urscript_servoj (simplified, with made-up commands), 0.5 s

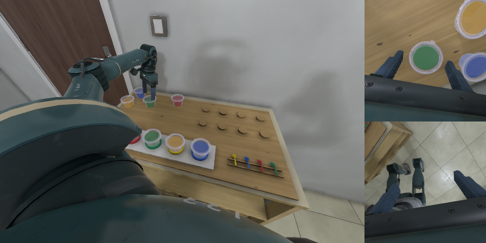R joints 155 64 -113 122 -47 107 -121, 281 -266 337, 0 0 -100, 0 -100 0, 110. L joints 78 73 -76 56 -98 100 -25, 399 632 87, -18 2 -98, 12 99 -1, 85. Torso joints 353. Base. Head 45 43. Camera 88 59 466, 52 52 -68, 71 -71 0
right: servoj([2.7115, 1.1144, -1.9705, 2.1214, -0.8246, 1.8669, -2.1203])
right: rq_move(0)
left: servoj([1.3699, 1.2787, -1.3325, 0.9840, -1.7161, 1.7482, -0.4316])
left: rq_move(57)
set_torso([0.353])
set_base([0.000, 0.000, 0.0000])
set_head([0.7862, 0.7515])

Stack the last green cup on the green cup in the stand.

right: servoj([2.7109, 1.1133, -1.9707, 2.1207, -0.8244, 1.8667, -2.1204])
left: servoj([1.3542, 1.2677, -1.3365, 0.9654, -1.7186, 1.7222, -0.4396])
set_base([0.000, 0.000, 0.0004])
